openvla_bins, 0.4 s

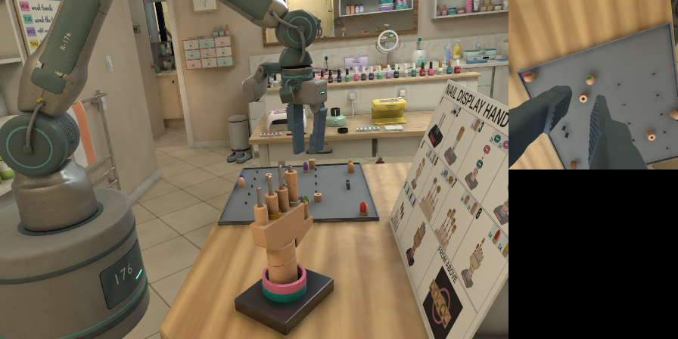R 104 -48 912, 8 94 32, -75 -16 65, 28. Camera 1291, -10 -94 -33

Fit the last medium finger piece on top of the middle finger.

143 125 202 128 128 128 78
